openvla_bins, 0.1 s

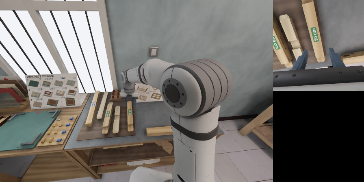R -43 98 644, 1 81 59, 100 0 -2, 55. Base. Camera 618, 0 -80 -60

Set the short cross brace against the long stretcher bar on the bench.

113 130 139 130 125 127 127 128 128 128
